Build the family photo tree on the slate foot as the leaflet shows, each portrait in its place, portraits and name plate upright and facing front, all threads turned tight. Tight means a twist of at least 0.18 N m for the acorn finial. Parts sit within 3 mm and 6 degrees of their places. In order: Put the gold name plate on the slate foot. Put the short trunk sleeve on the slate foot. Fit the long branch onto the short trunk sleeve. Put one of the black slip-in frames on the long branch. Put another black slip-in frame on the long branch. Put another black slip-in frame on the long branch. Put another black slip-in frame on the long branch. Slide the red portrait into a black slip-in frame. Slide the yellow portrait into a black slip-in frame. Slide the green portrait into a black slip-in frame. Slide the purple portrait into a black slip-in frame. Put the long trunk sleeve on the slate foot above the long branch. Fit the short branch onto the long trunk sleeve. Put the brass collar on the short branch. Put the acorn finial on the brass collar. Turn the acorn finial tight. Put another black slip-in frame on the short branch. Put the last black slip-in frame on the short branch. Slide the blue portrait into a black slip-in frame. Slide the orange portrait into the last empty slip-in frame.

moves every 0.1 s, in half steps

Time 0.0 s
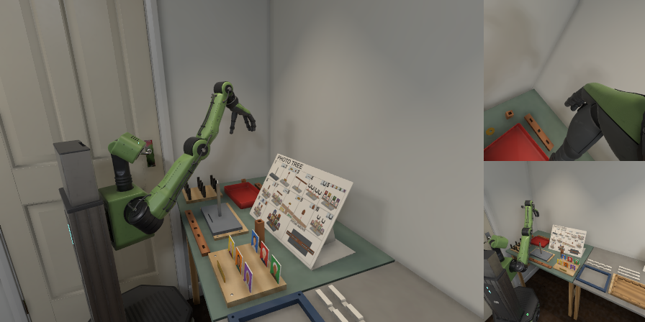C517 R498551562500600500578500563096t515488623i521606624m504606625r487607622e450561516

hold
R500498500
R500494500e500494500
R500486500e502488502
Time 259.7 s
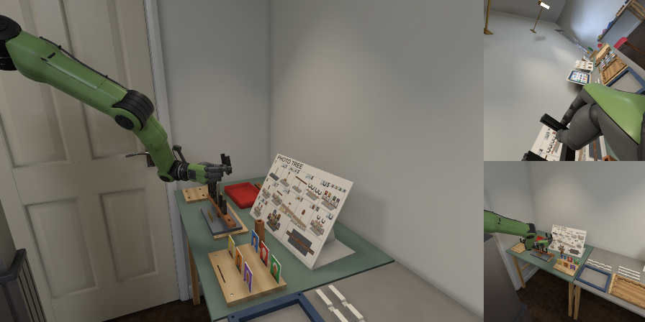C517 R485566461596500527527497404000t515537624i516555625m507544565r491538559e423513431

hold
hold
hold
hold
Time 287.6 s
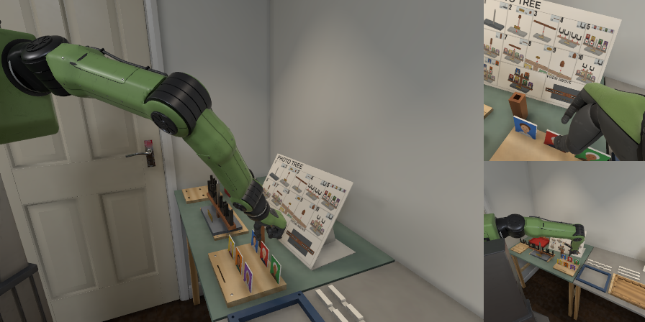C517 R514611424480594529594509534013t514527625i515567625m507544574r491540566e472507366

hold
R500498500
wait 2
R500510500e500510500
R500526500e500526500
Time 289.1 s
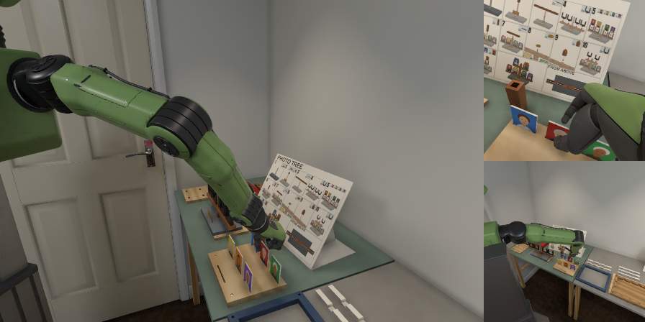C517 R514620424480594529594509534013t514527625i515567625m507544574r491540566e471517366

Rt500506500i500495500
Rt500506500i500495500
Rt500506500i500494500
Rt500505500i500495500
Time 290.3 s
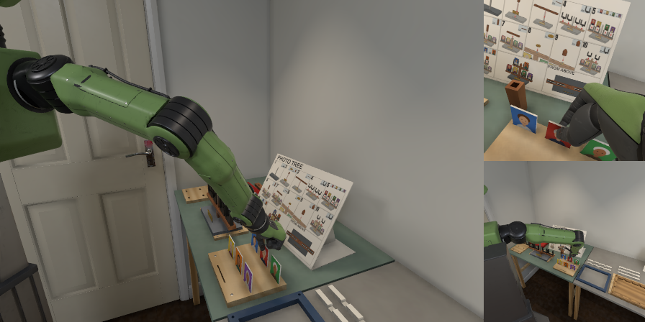C517 R514620424480594529594509534000t515540624i517553625m507544572r491540564e471517366

Rt501512496m500500497r499498499
Rr499499498
hold
Rr500500498
Rr500499498
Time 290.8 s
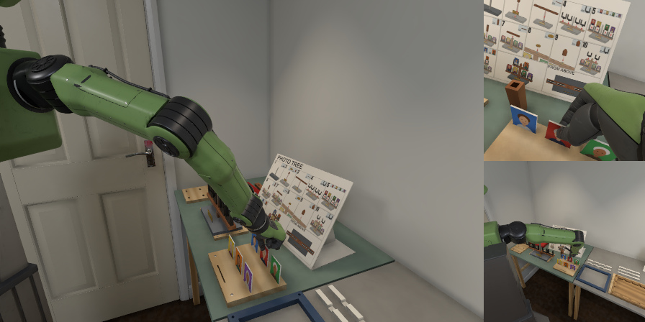C517 R514620424480594529594509534000t515541624i517553625m507544569r490539560e471517366

hold
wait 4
R500496500
R500486500e500486500
R498470500e500470500
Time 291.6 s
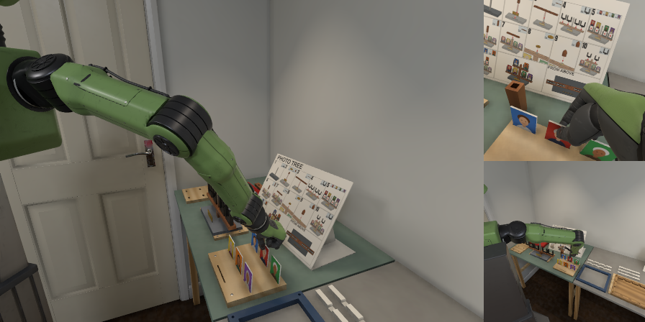C517 R514619424480594529594509534000t515541624i517553625m507544569r490538559e471516366

R498456500e504454503
R498446500e507442507
R498444500e509440509
R498448498e505446507
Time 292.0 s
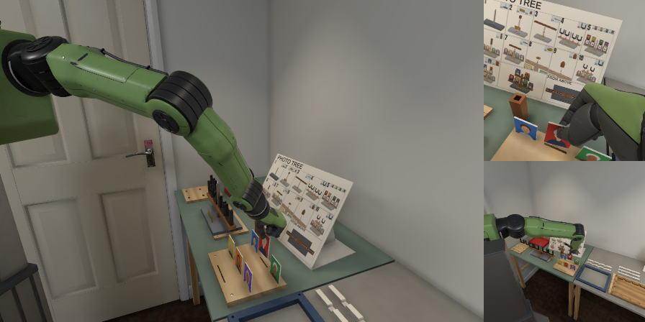C517 R514609424480594529594510534000t515541624i517553625m507544569r490538559e472505367

R499458496e497462496
R498474498e493480491
hold
hold
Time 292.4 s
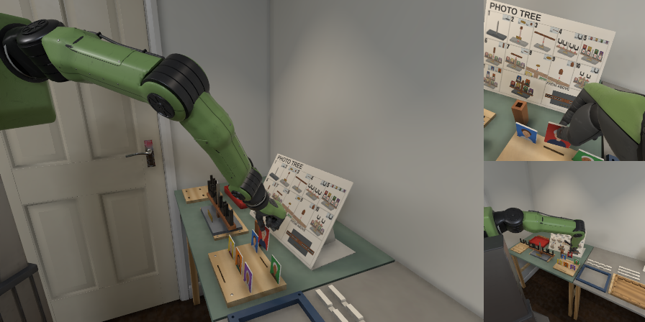C517 R514603424480594529594509534000t515541624i517553625m507544569r490538559e471499366

hold
hold
hold
R500492500503496506500
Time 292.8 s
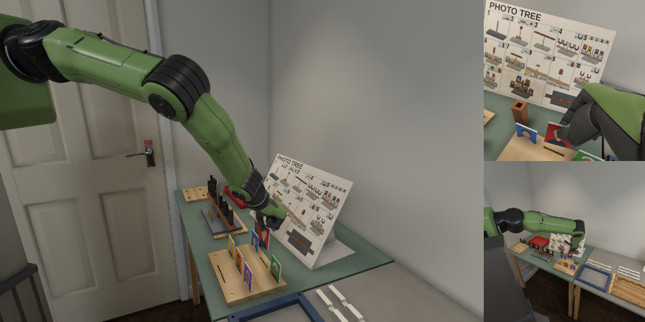C517 R514603424480594529594509534000t515541624i517553625m507544569r490538559e471500366

R504486501508494513500
R508478503513490520500
R505472507513490522500
R500472530508496513500
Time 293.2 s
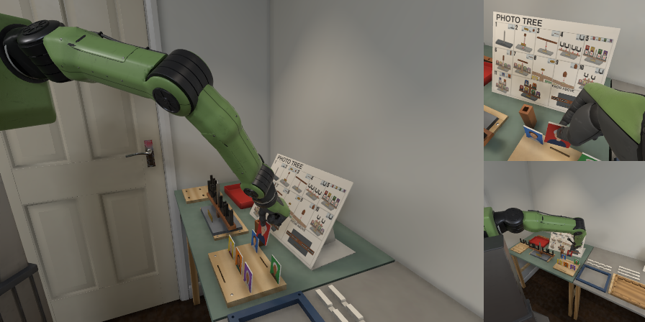C517 R515599425467588535590518541000t515541624i517553625m507544569r490538559e473497368

R493476556500504500500
R488484563495510489500
R483490554492514483500
R480490544490516481500
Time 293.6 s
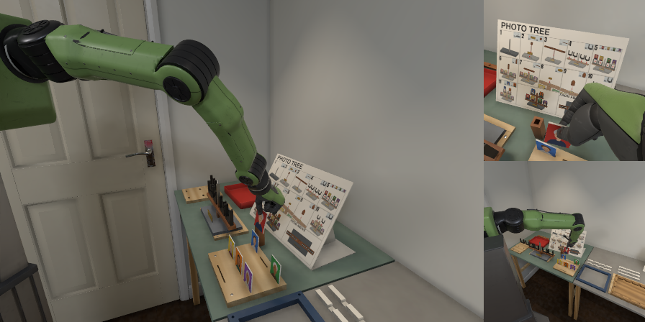C517 R513595436474590535593514535000t515541624i517553625m507544569r490538559e476493373

R479486536491514479500
R478482529493514479500
R474476525493514479500
R473470521493514479500
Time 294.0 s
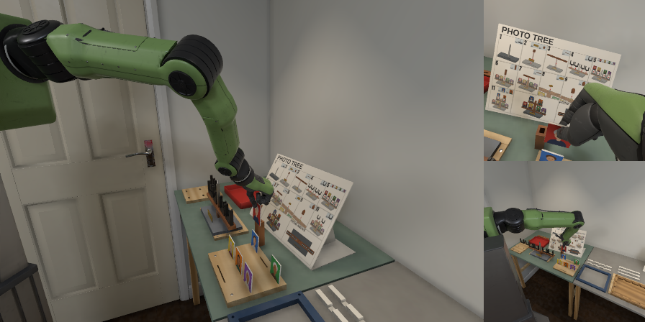C517 R509592443492595531597501524000t515541624i517553625m507544569r490538559e478490376

R470466514493514479500
R468462510493514479500
R467456506495514479500
R467454502495514479500
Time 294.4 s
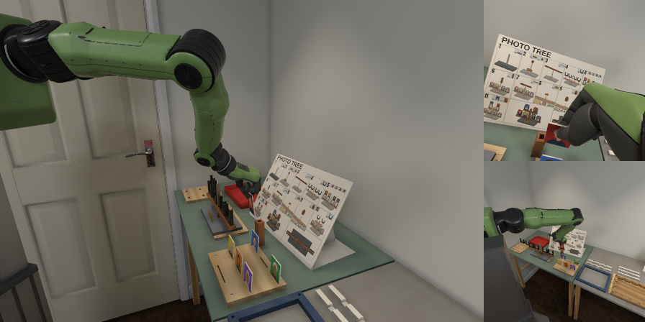C517 R503584445510596526598486514000t515541624i517553625m507544569r490538559e479487380

R470456498494512481500
R474462495496510483500
R481470493498508488500
R490482497
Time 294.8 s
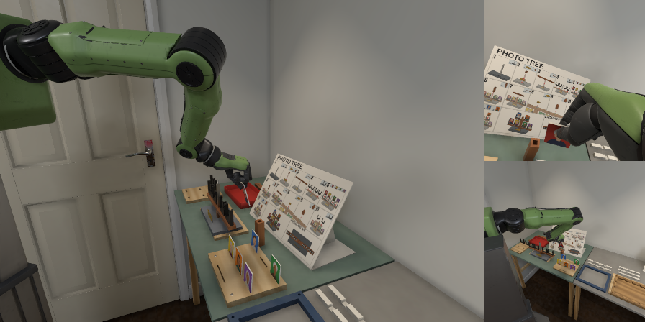C517 R498575444523595522597475507000t515541624i517553625m507544569r490538559e479486381

hold
hold
hold
hold
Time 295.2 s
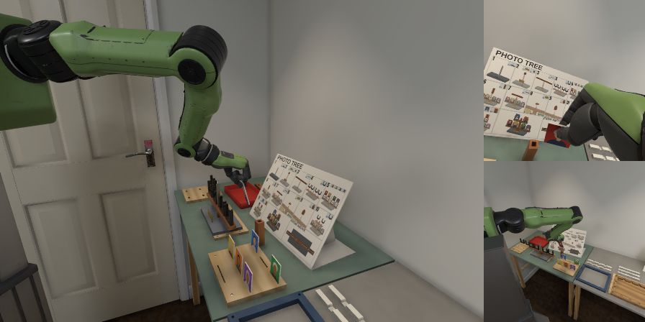C517 R497575444524595522596474507000t515541624i517553625m507544569r490538559e480486382

R498510500e497516492
R498524500e497532492
R500536500e498540498
R500534500e500536502
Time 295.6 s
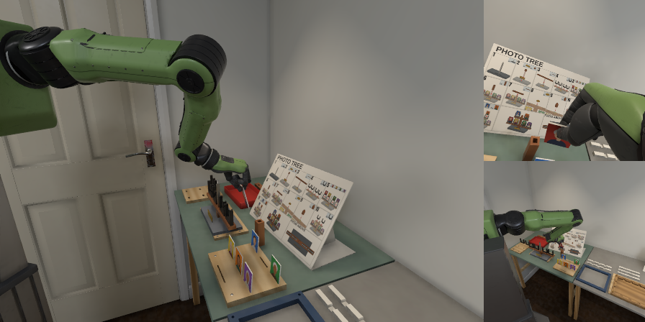C517 R497578444524595522596474507000t515541624i517553625m507544569r490538559e479491381

R500524502e500524500
hold
hold
hold
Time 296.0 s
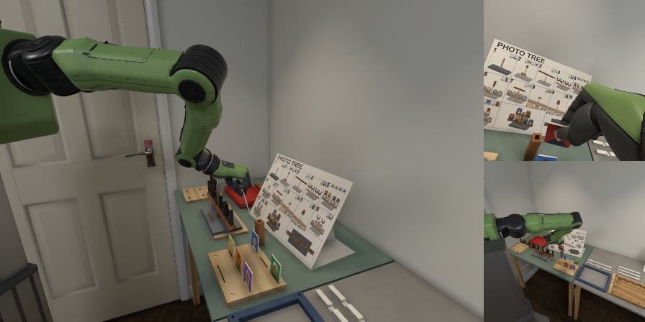C517 R497582444524595522596474507000t515541624i517553625m507544569r490538559e479494381

hold
hold
B504500504
B514500515
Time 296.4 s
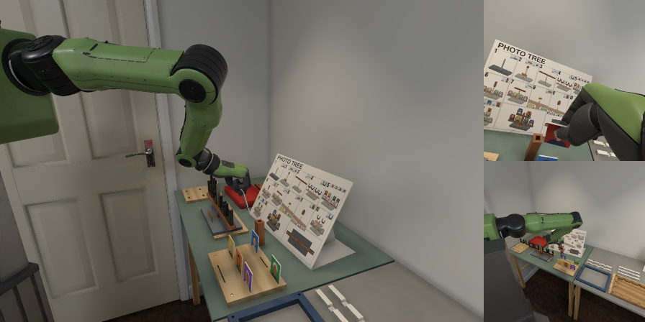C517 R497582445524595522596474507000t515541624i517553625m507544569r490538559e480494382

R500500502 B529501530
R500502510498500500500 B543502543
B553502552
R498502510 B558503556
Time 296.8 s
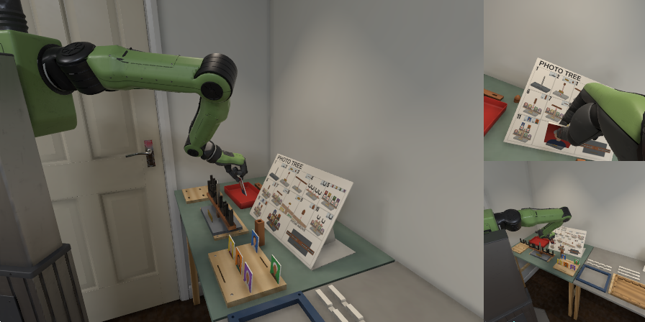C517 R494582484520595525594474520000t515541624i517553625m507544569r490538559e484494412

R498498501 B558503558
B553503553
B543502542
B531501529
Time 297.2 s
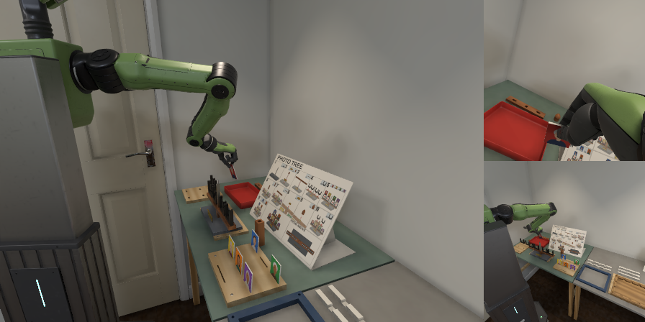C517 R485582522517595527591474533000t515541624i517553625m507544569r490538559e485495453

B516501514
R501498489
R501496487
hold
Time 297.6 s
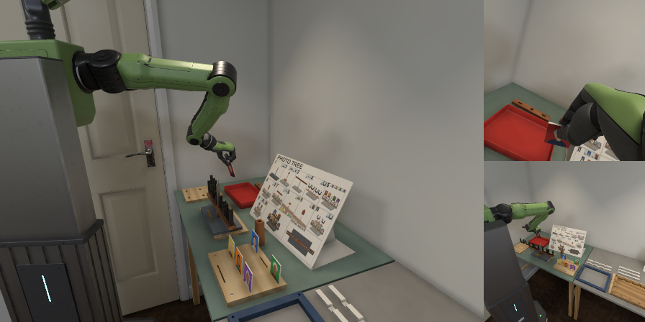C517 R483582527517594528590474535000t515541624i517553625m507544569r490538559e484494462

hold
hold
hold
hold
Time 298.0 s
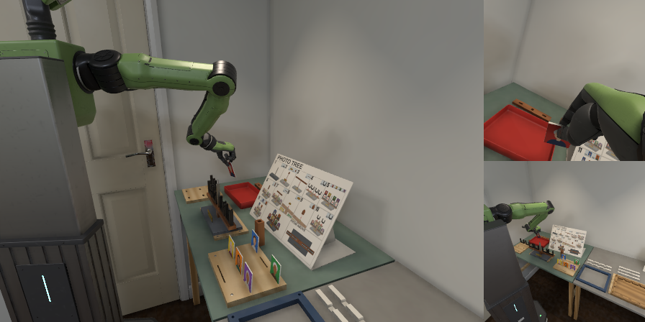C517 R483582528517595528590474535000t515541624i517553625m507544569r490538559e484494462

B500500500
R500502500e500504500
R499510502e500510500
R499514502e500514500
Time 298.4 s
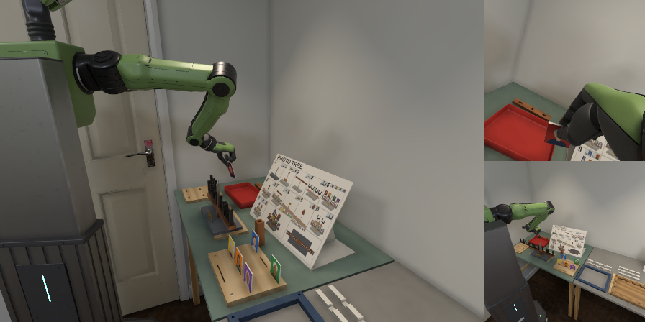C517 R483583528516595528590474535000t515541624i517553625m507544569r490538559e484494462

Re500510500
hold
hold
R495500496502504501500
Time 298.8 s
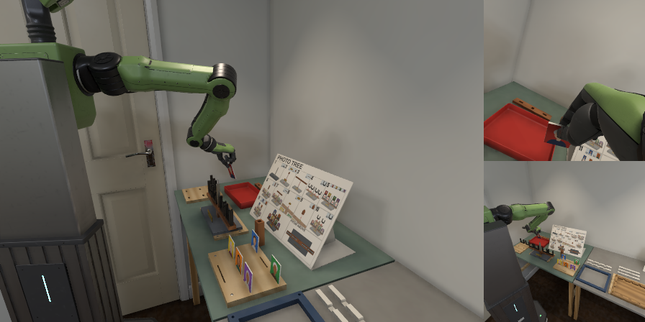C517 R483584528516595528590474535000t515541624i517553625m507544569r490538559e484496462

R490502493503510503500
R476508491503514508500
R459512494503516512500
R443514504504514515500
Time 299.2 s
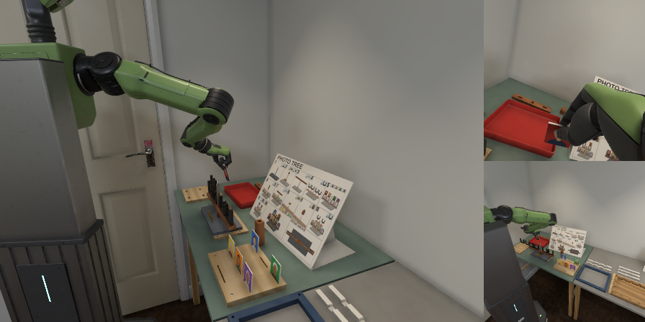C517 R476586526513595528595480524000t515541624i517553625m507544569r490538559e480514448

R431514516502510519500
R430512523502506519500
R442508521502502514500
R458504516501500512500
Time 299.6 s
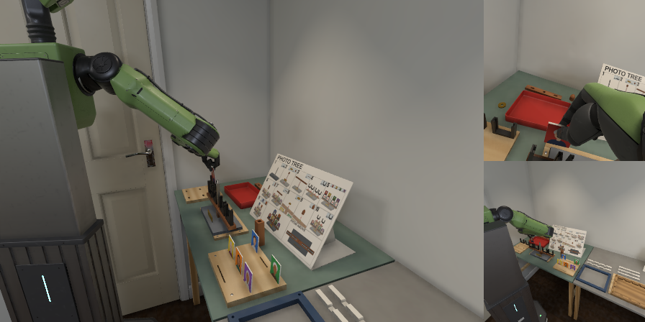C517 R463588530503596529597491521000t515541624i517553625m507544569r490538559e468536443

R470502513501498507500
R484502506
R495502502502500501500
hold
